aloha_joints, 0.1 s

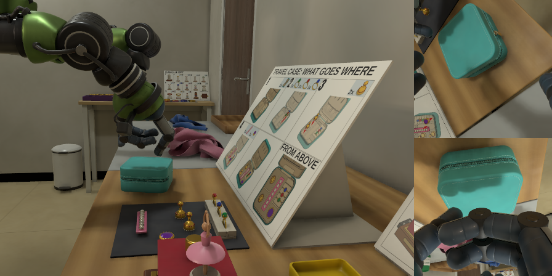R joints -14 -6 95 22 -47 -164, 467 -19 892, -7 53 -85, -100 -4 6, 0, tips 0 -29 146, 12 -20 105, -12 -20 105. L joints -3 -8 103 11 -109 -40, 416 100 909, 24 -60 -76, -70 44 -57, 114, tips 0 66 145, 12 -64 147, -12 -65 146. Torso joints 762. Base. Camera 633 -632 1040, -6 98 -20, 100 7 3
[-0.056, -0.139, 1.798, 0.200, -1.910, -0.700, 0.90, 0.000, 0.066, 0.145, 0.012, -0.064, 0.147, -0.012, -0.065, 0.146, -0.242, -0.103, 1.664, 0.382, -0.825, -2.868, 0.00, 0.000, -0.029, 0.146, 0.012, -0.020, 0.105, -0.012, -0.020, 0.105, 0.762, 0.000, 0.000, 0.000]

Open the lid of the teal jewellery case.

[-0.057, -0.138, 1.799, 0.199, -1.910, -0.701, 0.90, 0.000, 0.066, 0.146, 0.012, -0.064, 0.147, -0.012, -0.065, 0.147, -0.242, -0.103, 1.665, 0.382, -0.825, -2.868, 0.50, 0.000, -0.048, 0.145, 0.012, 0.037, 0.146, -0.012, 0.037, 0.146, 0.762, 0.000, 0.000, 0.000]
